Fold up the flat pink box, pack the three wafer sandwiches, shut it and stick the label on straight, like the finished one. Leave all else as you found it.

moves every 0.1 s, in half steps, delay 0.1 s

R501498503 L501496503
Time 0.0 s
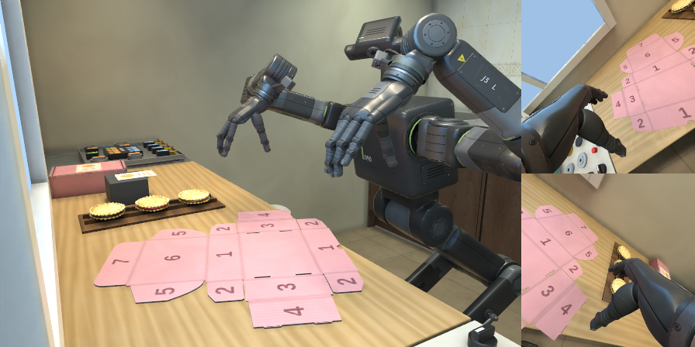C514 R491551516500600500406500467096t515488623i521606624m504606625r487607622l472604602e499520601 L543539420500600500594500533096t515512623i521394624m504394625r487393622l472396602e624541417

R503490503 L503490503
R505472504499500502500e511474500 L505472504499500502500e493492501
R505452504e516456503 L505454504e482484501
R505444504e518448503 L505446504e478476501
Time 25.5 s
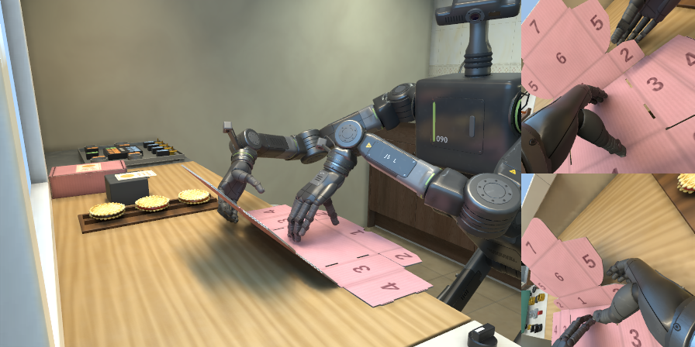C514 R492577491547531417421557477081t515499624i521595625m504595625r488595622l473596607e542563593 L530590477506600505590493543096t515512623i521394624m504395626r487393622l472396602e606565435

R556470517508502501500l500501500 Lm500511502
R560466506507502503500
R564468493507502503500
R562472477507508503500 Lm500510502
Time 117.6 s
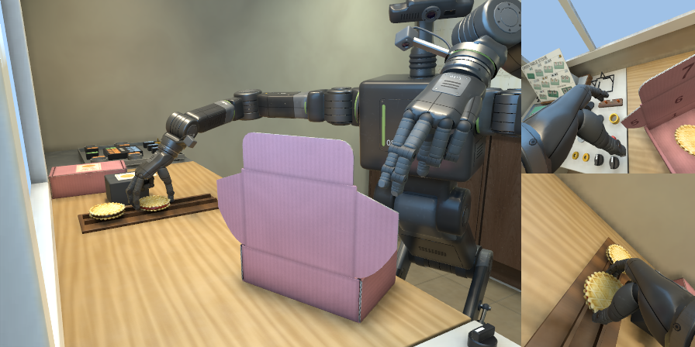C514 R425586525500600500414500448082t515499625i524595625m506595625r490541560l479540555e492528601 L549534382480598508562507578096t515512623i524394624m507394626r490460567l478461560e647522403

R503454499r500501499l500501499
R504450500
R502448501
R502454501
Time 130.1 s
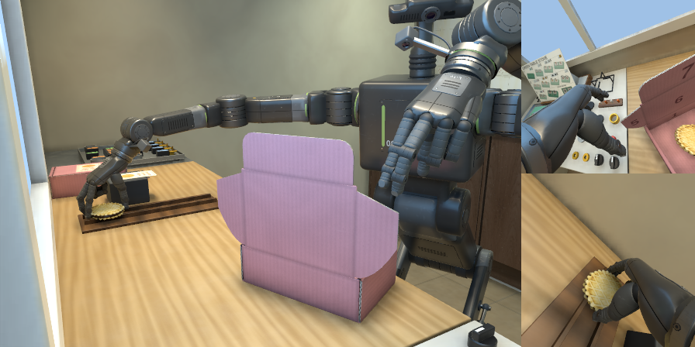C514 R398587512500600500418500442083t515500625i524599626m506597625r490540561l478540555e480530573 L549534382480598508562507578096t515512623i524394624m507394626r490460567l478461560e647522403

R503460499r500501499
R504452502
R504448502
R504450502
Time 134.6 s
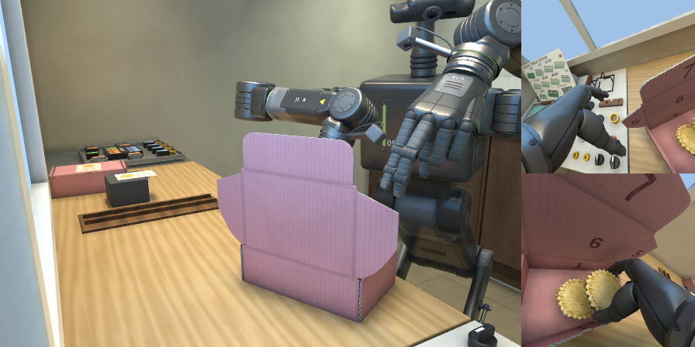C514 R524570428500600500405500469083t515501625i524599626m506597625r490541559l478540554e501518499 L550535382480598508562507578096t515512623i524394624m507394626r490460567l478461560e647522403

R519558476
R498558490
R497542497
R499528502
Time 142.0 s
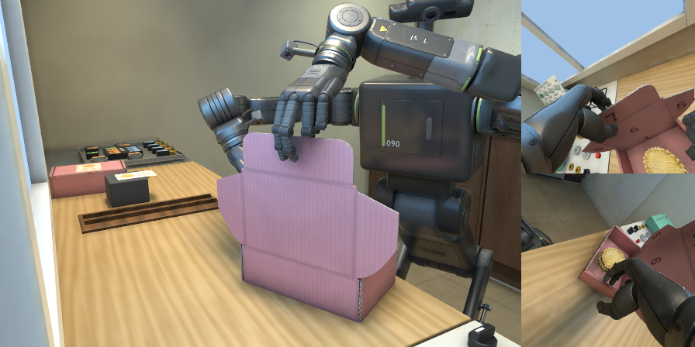C514 R500570448492599506579510440041t515519624i524575625m506575625r490541566l478539560e481528533 L515531407491599489560514579025t515473625i524433626m506433625r490460567l478461560e608511414

Lt500495500i500506500m500505500
Lt500495500i500506500m500505500
Lt500495500i500506500m500505500
Lt500495500i500506500m500505500
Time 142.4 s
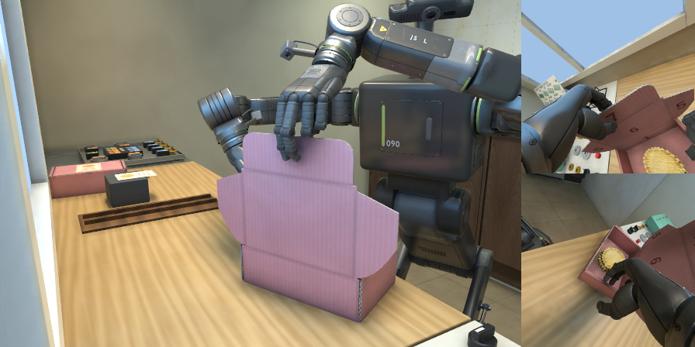C514 R500570448492599506579510440041t515519624i524575625m506575625r490541566l478539560e481528533 L515531407491599489560514579012t515467625i524440626m506440626r490460567l478461560e608511414

Lt500495500i500506500m500505500
Lt500495500i500506500m500506500
Lt500495500i500505500m500506500
Lt500497499i499503499m500501499
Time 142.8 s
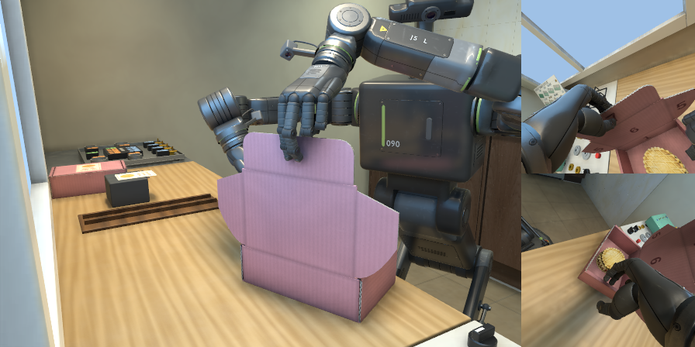C514 R500570448492599506579510440041t515519624i524575625m506575625r490541566l478539560e481528533 L515531407491599489560514579001t515462625i524446626m506446626r490460567l478461560e608511414

Lt502482493i497509496m499507496r500500498l500500499
Lt504467483i495516492m498514491r500500497l501500497
Lt506458474i494522488m498519487r500500497
R504510502 Lt506460475i496523488m497519488r500500497l501499497
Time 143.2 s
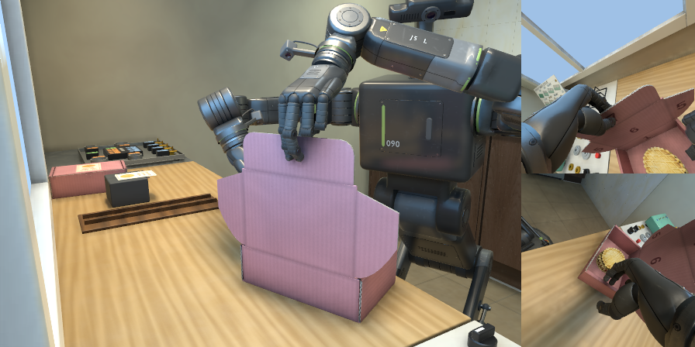C514 R500570448492599506579510440041t515519624i524575625m506575625r490541566l478539560e481528533 L515531407491599489560514579000t515459624i520448626m509447625r490460564l479461558e608511414

R504522502 Li497523488m496519488r500500497l501499497
R502526501 Lm497520488r500500497
R502520501 Lr500500497l500500498
R502514501
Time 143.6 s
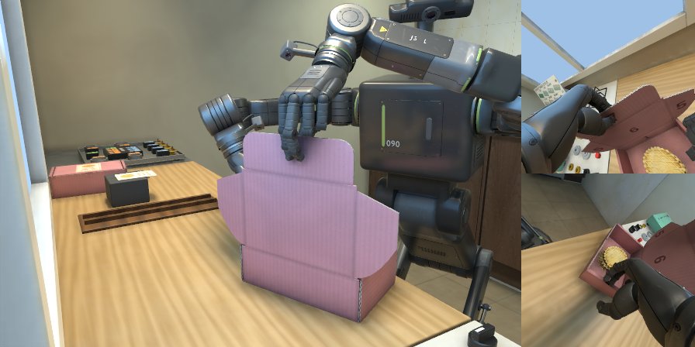C514 R500573447492600506579510440041t515519624i524574625m506574625r490541566l478539560e481530533 L515531407491599489560514579000t516459624i524448626m506447625r490460561l479460555e608511414

Ri500502501m500501501 Li493522489r500499497l500500498
R499512502m500502501
hold
Ri500504501m500503501 Lr499499498l500499499
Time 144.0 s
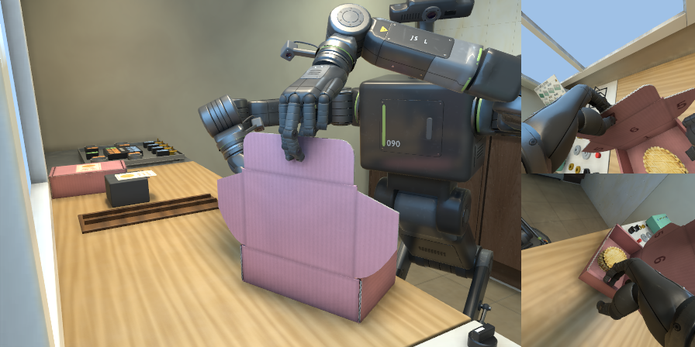C514 R500573447493600505580509440040t515519624i524573625m506574625r490541566l478539560e481530533 L515531407491599489560514579000t516459624i525448626m507448625r490458557l479460552e608511414

hold
Ri500504502
Ri500505502m500503502 L499494502r500499499l500499499
Rm500503502
Ri500506501
Rm501503501
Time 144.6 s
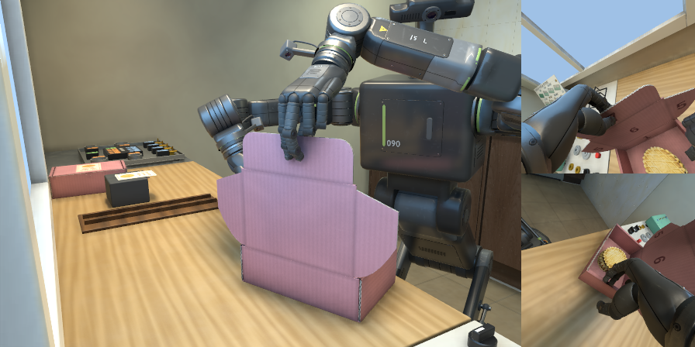C514 R500573447493600505580509440040t515519624i524573626m506575626r490541566l478539560e481530533 L514531407491599489560514579000t516459624i525448626m507448625r490457556l478458551e607511414

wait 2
Ri499507500
L504496502497500503500
L507498505481500514500
Ri500506501m500503501 L511500509462500527500
L514500513452500536500e540512478
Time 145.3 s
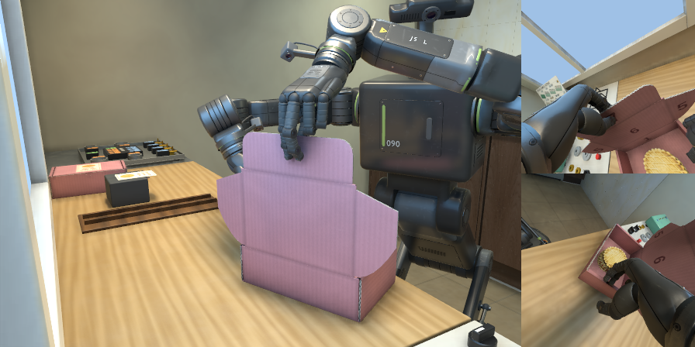C514 R500573447493600505580509440042t515519624i523575625m507575625r490541566l478539560e481530533 L515531407486597481558524578000t516459624i525448626m507447625r490457556l478458551e610512412

L513502514451502538500
L513504516451502538500
Rm500502501 L513506514452500536500
L513508514451500538500
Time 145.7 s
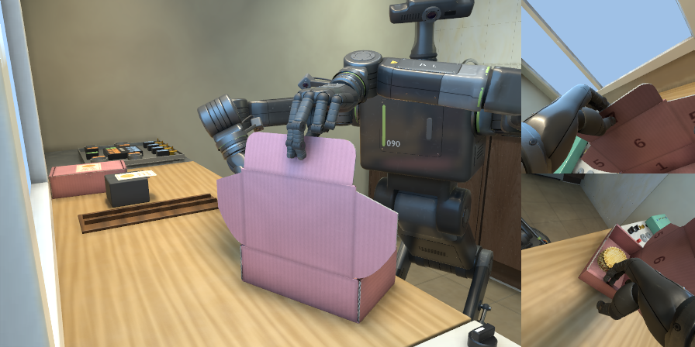C514 R500573447493600505580509440042t515519624i523576625m507576625r490541566l478539560e481530533 L516531409463579451548561563000t516460624i525448626m507448625r490457556l478458551e615516409

L515510515450500540500e499530497
L515512515449500539500
L515514515449498539500
L514516513449498539500
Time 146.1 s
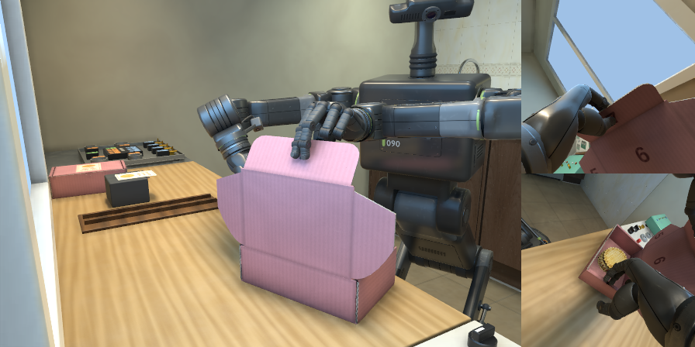C514 R500573447493600505580509440042t515519624i523576625m507575625r490541566l478539560e481530533 L518533412447548430530587538000t516460624i525448626m507448625r490457556l478458551e614523409

Ri501505500 L513518510449500539500
Rm499502500 L511524509449500539500
L511530509452498536500e487572510
L510538507467498525500e495582511
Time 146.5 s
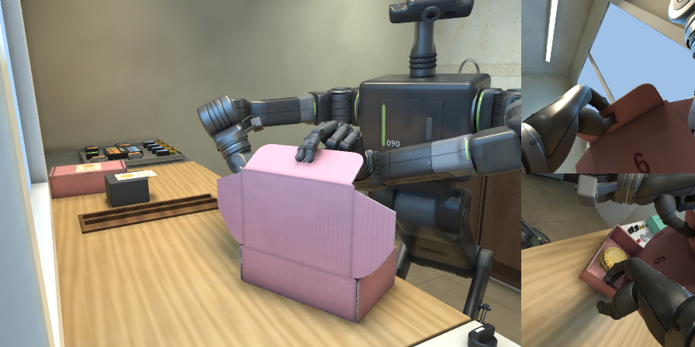C514 R500573447493600505580509440042t515519624i523576625m506575625r490541566l478539560e481530533 L520537415439510421506599508000t516460624i525448626m507448625r490457556l478458551e611534410

Ri501504501 L506542502e505576509
Rm500501501 L500540496495500502500t505461477i492523488r500499500e506552507
L497536492t503470484i494518491m498516490e507540505
L499518497502498494500t501489496i498506498m499505498r500500499e508526501
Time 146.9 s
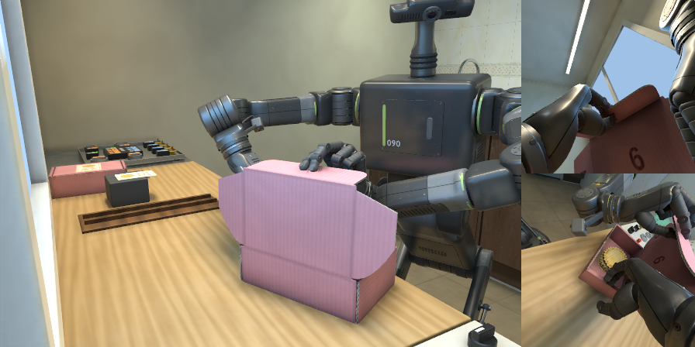C514 R500573447493600505579509440042t515519624i523575625m506576625r490541566l478539560e481531533 L521542416439496421497600497000t516459624i525448626m507447625r490457556l478458551e612545412

L507502505508496491500t501500500i501499500m500499501r500501500e512516498
L511492509511498489500t501500500i502499500m500499501e514510497
Rm501501501 L512486512513498490500i501501500e512506497
Ri501504501 L509484508514498487500t500500499i500501499m500501499
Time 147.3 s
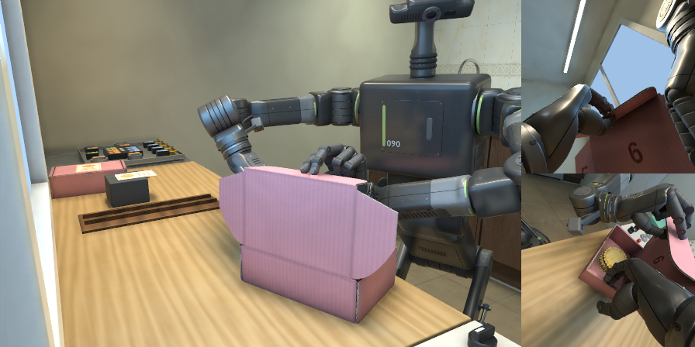C514 R500573447493600505579509440042t515519624i524575625m506575625r490541566l478539560e481530533 L522542417439502421501600501001t516461624i525444627m507444627r490458556l478458551e615547411

Ri501504502 L505484504520498483500t500504500i500498499m500498499
L500482496527498479500t499511500i500490498m500490498r500501502l500501501
L495482491529500478500t499516500i499483498m500483498r500501506l501502505
Ri501505501m500501501 L494480489532500477500t499518501i497479497m499478498r500501505l500501504
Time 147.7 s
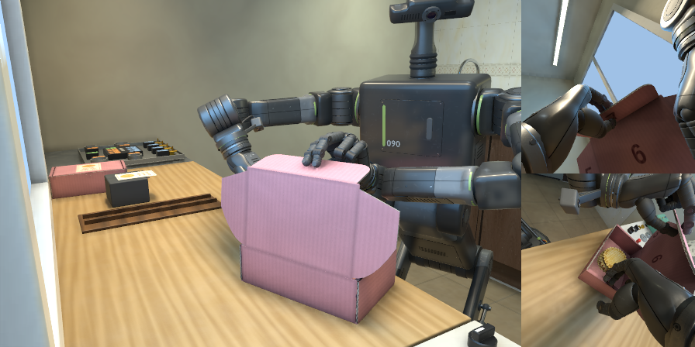C514 R500573447493600505579508440041t515519624i524575626m507576626r490541566l478539560e481530533 L523539418441520422512598516014t515467624i526439625m507438625r490459557l478459551e616545410

R500510504 L494478489533500475500t500515500i498484499m500485499l500500504e501470494
R500486504i501505500 L494478489533500475500t500508500i499493501m500494501r500500502l500501504e498466495
R497456503503504503500t500503500i500497500m500496500 L494478489531500474500i500500502r500500502l501501504
R480422502501526498500i499493499m500496499 L498480488530500476500m500502501r500500502
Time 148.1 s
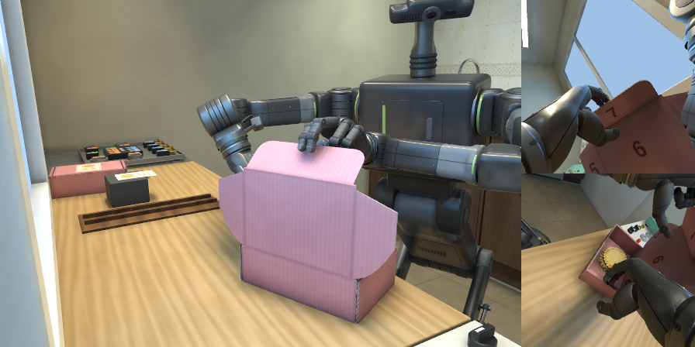C514 R500571448493600506579510440044t515519624i525578626m507576626r490541566l478539560e481529533 L521537415447547430528588537048t515483624i524420625m506421625r490459562l478461557e616539409

R457402503498548495500t501515497i498486498m499491497r500500498l501500498 L509478484528500479500r500500502
R439396505498566490500t500501500i500497499m500497499r500499500l501500500e494452534 L542482463522500483500r500500502e545480482
R431398503498570490500t500505499i500497499m500496499e497450533 L576486443514500488500r500500502e589484471
R432400501498574490500t499496501i501503500m500501501r500500501l500500501e499452528 L600490430509500493500e618490468
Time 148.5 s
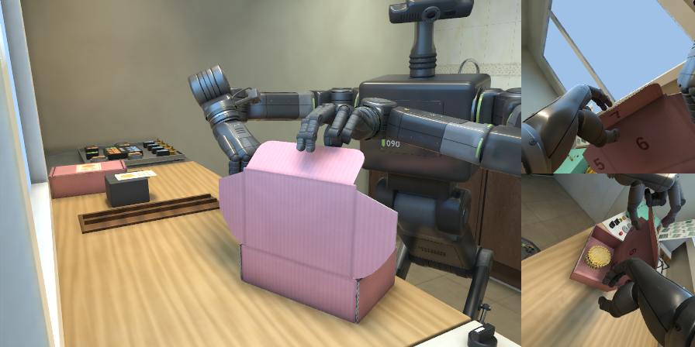C514 R491553448499600506555506417027t516527623i523568625m506569625r490540565l479539559e480520538 L525534411454565439540576551046t515484624i524422625m506422625r490459565l479461559e624535406

R440406498498572490500e501458522 L600492430509500493500t500498500i500503500m500503500r500501501e621492478
R455422487497574488500e503460512 L588492431515500491500t500495500i500505500m500505500e612488487
R469444476497578488500 L570494438523502488500i500505500e594482494
R492474457497582488500 L535500448540504482500t500496500i500505500m500505500
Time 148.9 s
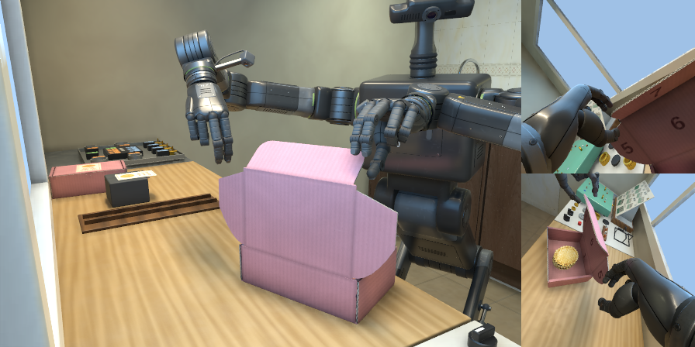C514 R480536446510599502508502400030t515524624i524570625m506570625r490540566l479539560e481512542 L544533397458572445544569557040t515481624i524426626m506426625r490460566l479461559e646533403

R512498442496582489500 L503504458556506476500t500497500
R526514429497584488500 L482506462565508471500m500501500
R533522429497582488500e521472446 L477510466567508470500t501488498i500506499m500505499r500499498l500500499e475484498
R527516453497556492500 L479512467565508471500t500499500i500501500m500501500r500499500l500500501e449474502
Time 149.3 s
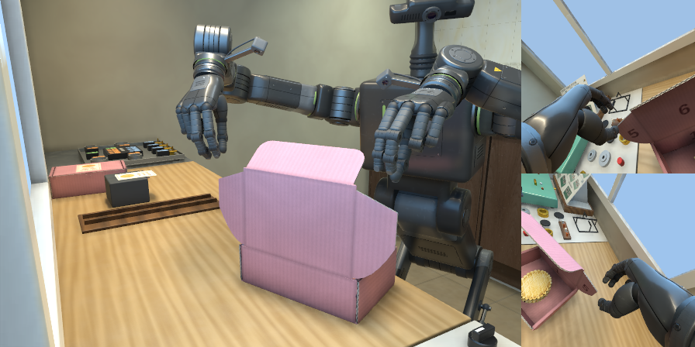C514 R482536434517598493453502411031t515524624i524570625m506570625r490540566l479539560e484507534 L545535389470593478556536575033t515477624i523430625m506430625r490460566l479461559e644528402

L483510473559508475500t500493499i500504499m500505499r500500499l500500499
L489504485540506482500t499505501i500497500m500498500r500500501l500500501
L493502495521504492500m500498501
R501498503 Lm500497501
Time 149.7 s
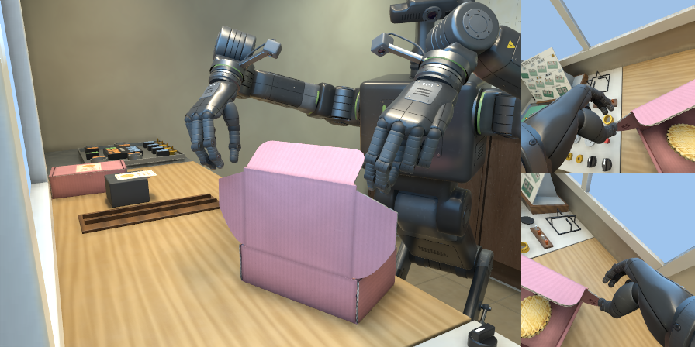C514 R484538430517598489439502421031t515524624i524570625m506570625r490540566l479539560e485506532 L542537386484598513562499578026t515473624i524432625m506432624r490460565l478461559e636525403

hold
L502500501500498500500
L502500501
hold
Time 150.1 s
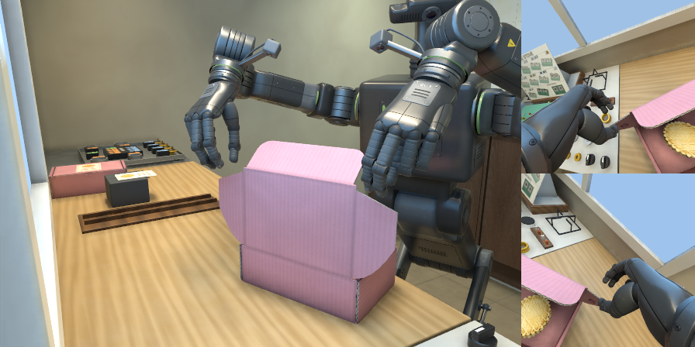C514 R485537430517598489439502421031t515524624i524570625m506570625r490540566l479539560e485506532 L542537386485598515562498578031t514477624i524430625m506430625r490459566l478461560e636525403

hold
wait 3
R502500501 L501502503
Re501498498 Le502496501
Re503492499 Le503490503
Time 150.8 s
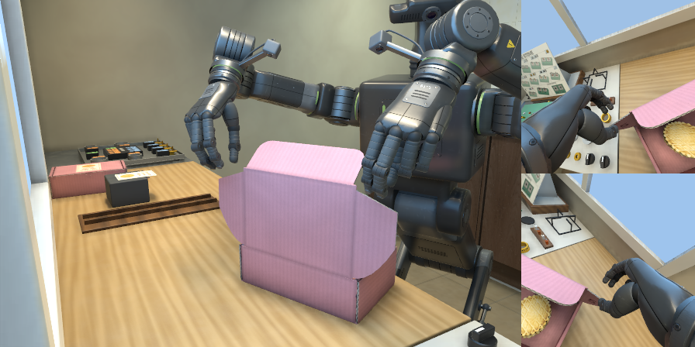C514 R485538429517598489439502421031t515524624i524570625m506570625r490540566l479539560e485506532 L542538386485598515562498579032t514477624i524430625m506430625r490459566l478461560e636525403

R501500503e504486502 L502498501e506484507
Re504482502 Le506482507
Re504480502 Le508480508
Re504478500 Le508480508
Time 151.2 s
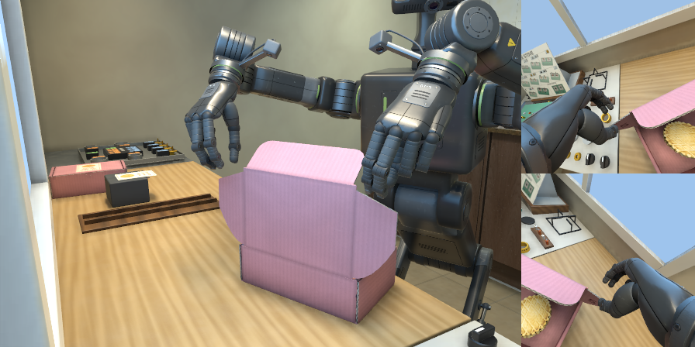C514 R485538430517598489439502421031t515524624i524570625m506570625r490540566l479539560e485502533 L542538386485598515562498579032t514477624i524430625m506430625r490459566l478461560e638521404

Re504474500 Le507476509
Re504474500 L502500501e507476509
R501498503e504474500 Le507476509
Re504478500 L503498503e506478507
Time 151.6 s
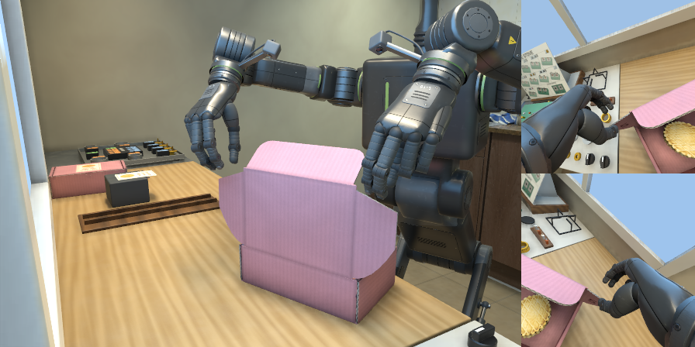C514 R485538430517598489439502421031t515524624i524570625m506570625r490540566l479539560e486497534 L542538385485598515562498579032t514477624i524430625m506430625r490459566l478461560e639516406

R502496501e503482499 Le504480506
Re503486499 L501498503
R502494501
L501498503
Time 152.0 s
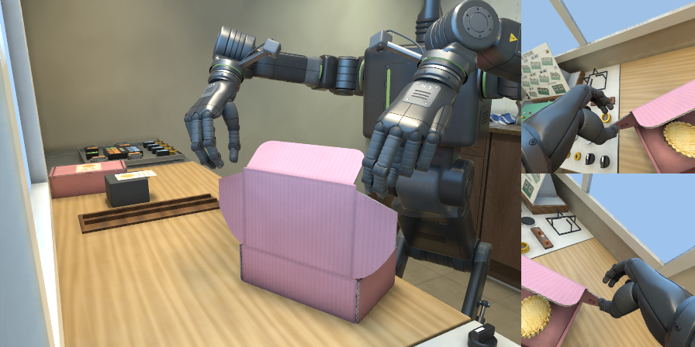C514 R485538429517598489439502421031t515524624i524570625m506570625r490540566l479539560e487493534 L542538386485598515562498579032t514477624i524430625m506430625r490459566l478461560e640513407

hold
hold
hold
hold
hold
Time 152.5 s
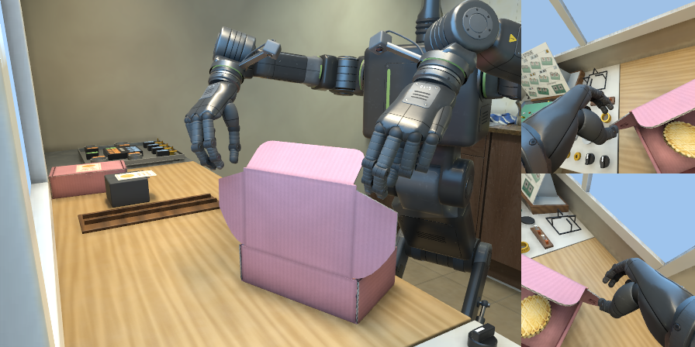C514 R485538429517598489439502421031t515524624i524570625m506570625r490540566l479539560e486493534 L542538386485598515562498579032t514477624i524430625m506430625r490459566l478461560e640513407

R507516505497502501500t500503500i500498500m500496500 L499516506497500501500t501496500i500503500m500504500
R512536507494504504500i500496500 L497536512494502504500i500504500
R516550509493506506500t500503500 L494550515491502505500
R515544506491504505500t501506499i499498500m500497499r500500499l500500499 L494546513491502505500t500493499i500502500m500503499r500500499l501500499e512524503
R511530505t500501500m501500500r501500500l501500500 L498530510496500505500t500499500m500501500r500501500l501500500e510512502
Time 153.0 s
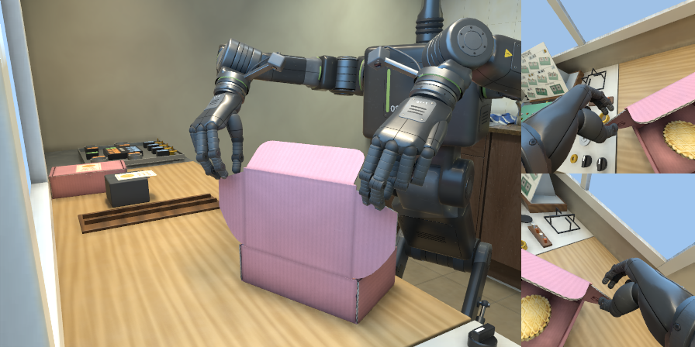C514 R487545430514598485437497422024t515527624i524566625m506566625r490540566l479539560e485497536 L541545387483598511563503578024t515473624i524434625m506434625r490459566l478461560e642518407

Rt500504499i499498500m500497499r500500499 Lt500495499i500502500m500503499r500500499l500500499
R504500502499500502500t501510497i500494499m500494498r500500497l500501498 Lt500502500i500500501m500499500r500500501l500500501
Rt500501501i501497501m500498501r499500500l499500500 Lt500500501i500501500m500502500
Rt499500501i501497500m500497501r500500501l500500501 Lt500498501i500505500m500504501
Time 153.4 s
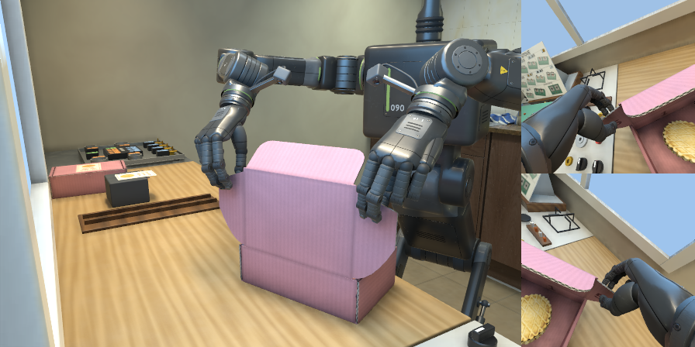C514 R487548430513598483437495423012t516535622i523562625m506561624r490540564l479539558e485498536 L541548388481598510562504578020t515470624i524435626m506436625r490460566l479461560e643518407

Rt499498502i500497501m500498501 Li500506500
Rt500502501i500495500m500495500 Lt500495500i500505500m500505500
Rt500503500i500495500m500495500 Lt500495500i500505500m500506500l500500499
Rt500505500i500494500m500495500 Lt500495500i500506500m500506500
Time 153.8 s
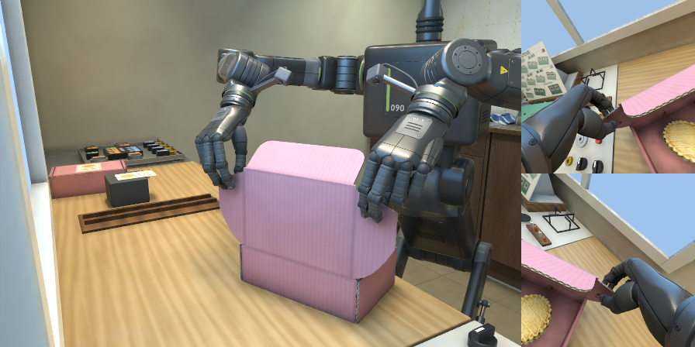C514 R487548430513598483437495423010t515534624i524558626m506558625r490540566l479539560e485498536 L541548388481598510562504578010t515466625i524441626m506441625r490460566l479461560e643518407

Rt500505500i500495500m500495500 Lt500495500i500505500m500505500
Rt500504500i500494500m500495500 Lt500495500i500506500m500505500
Rt500505500i500497500m500499500 Li500505500
Rt500507498i499496498m499497498 Lt501487495i499506497m499506496r500500498l500500499
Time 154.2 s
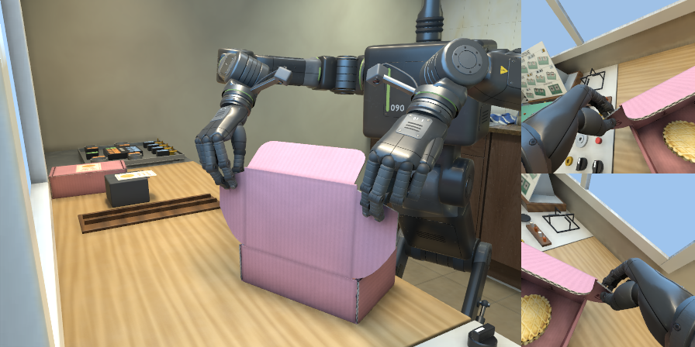C514 R487548430513598483437495423001t515538625i524553626m507553626r490540566l479539560e485498536 L541548388481598510562504578001t515462625i524446626m506447626r490460566l479461559e643518407

Rt502520491i497490495m499491494r500500498l500500498 Lt503474488i497511494m499511493r500500497l500500497
Rt504531484i495484492m498485491r500500497 Lt504465481i496515491m498515490l501500497
Rt505532483i495483492m499484491l501500497 Lt504467482r500500497
R501496503r500500497l501501497 L501496503i494517493m497516491r500500497l501499498
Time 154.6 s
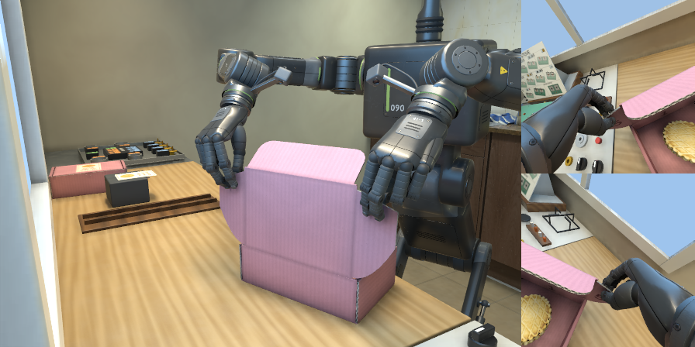C514 R487548430513598483437495423000t515540624i520552625m509552624r490540564l479539558e485498536 L541548388481598510562504578000t516460624i527448625m508448625r490460564l479461557e643518407

Rr500500497 Li492515493l501499498
Rt504532483i494485493r500500497l500500498 Lr500500497l500500498
Rr500500497l500500498 Lt505468483i498517492l500500498
Lr500500497l500500498
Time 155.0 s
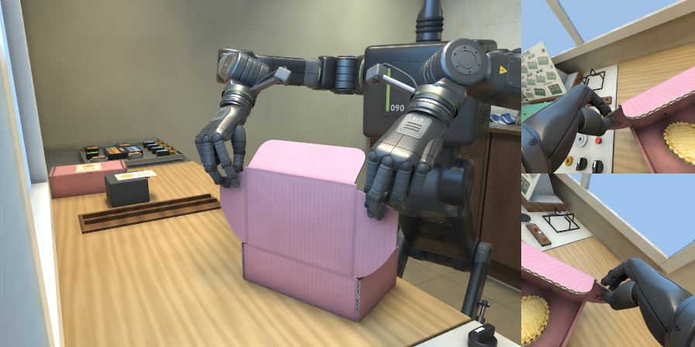C514 R487548430513598483437495423000t516540624i526551625m504552625r490540560l479540555e485498536 L540548388481598510563504578000t515460624i517448625m506449625r491460560l479460554e643518407

R500496500r500501497l500501498
Lr499499498l500499498
hold
Ri494484492r499501499l500501498
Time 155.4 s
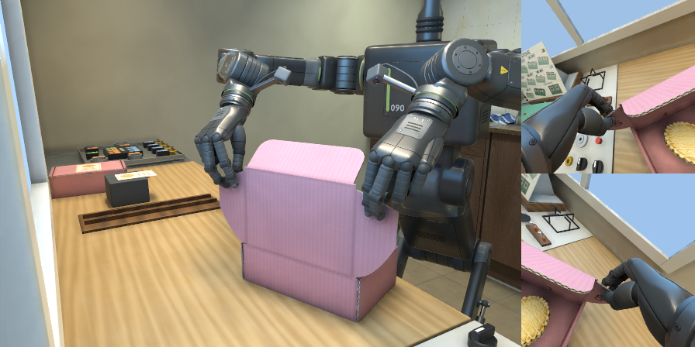C514 R487548430513598483437495423000t515540624i526551625m504552625r490541557l479541553e485498536 L541548388481598510562504578000t516460624i522448625m507448625r490459558l479460552e643518407

Lt503467483r500499499l500499499
hold
R501498503500502500500r500501499
Lr500498499
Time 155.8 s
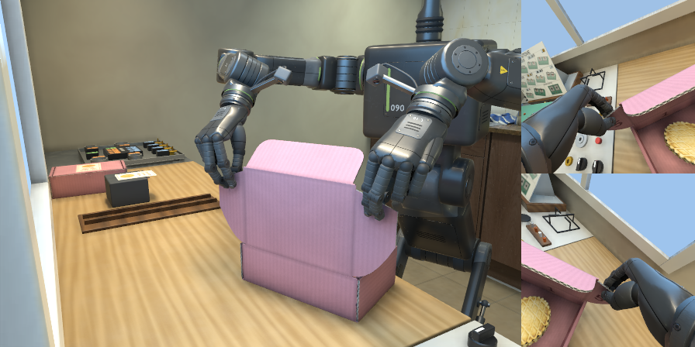C514 R487548430513598483437495423000t514540624i521552625m504552625r490542557l478542551e485498536 L541548388481598510562504578000t516460624i522448625m507448625r490458557l478458551e643518407

hold
hold
R501496503502510496500 L503498503503488499500
R504498506504530491500 L504498506509466499500
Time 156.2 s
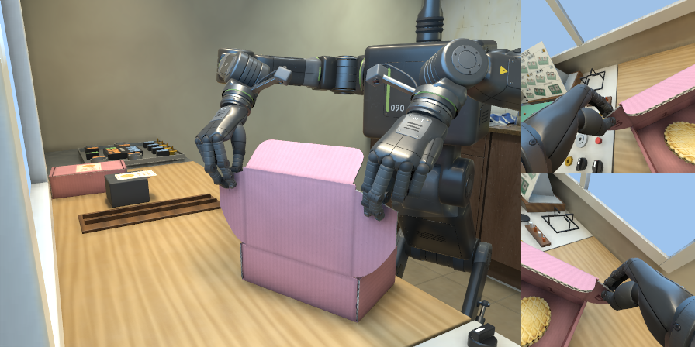C514 R487548430514598483435496424000t514540624i520552625m504552625r490542556l478542551e485498536 L541548388481598510561504579000t516460624i522448625m507448625r490457556l478458551e643518407

R507498509504548485500e508488475 L507498509516450498500
R509498510506554481500t504531484r500501500e509488478 L508500512520444500500t502467483i497515493
R511500511503554477500e508492475 L510500513523444501500
R514500513503552473500e506496485 L511502515527446503500i499515493m497517490
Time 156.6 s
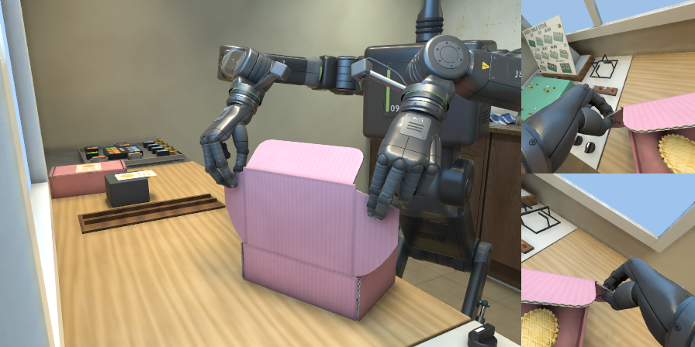C514 R489548432519596480414507450000t513540624i520551625m504553625r490543556l478542551e487496532 L542548390477596515529493595000t514460624i518449625m507448625r490457556l478458551e638519408

R518502514499550467500t505532483m501483490 L510504517532448507500i501517492
R520504513495548465500 L508504521532450512500i501515493
R523506512491548466500 L506506527532452518500i498511495m497518490
R528508512486548466500 L504508530529452523500
